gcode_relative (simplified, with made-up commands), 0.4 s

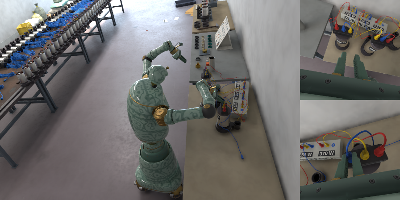R 578 -144 256, 65 -28 -70, -39 -92 0, 12. L 455 346 387, 60 -22 -77, -34 -94 1, 20. Base. Camera -56 -1429 1428, 6 79 -61, 97 -20 -17

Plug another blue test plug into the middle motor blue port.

T1 G91 G1 X0.5 Y0.3 Z-4.4 A0.0 B0.0 C0.0 S0.0
